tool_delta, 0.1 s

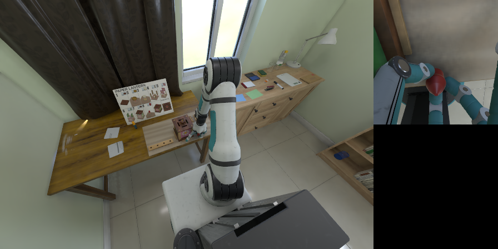R 95 839 529, 0 100 0, 78 0 -63, 18, tips 0 -16 145, 107 -35 134, 10 14 146, -10 14 146, -107 -35 134. Base. Head -22 53. Camera 1621, 0 80 60, 100 0 0

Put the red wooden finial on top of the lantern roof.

R500499467500500500485t500510494i494502505m494492495r505493495l506502504 B500500500
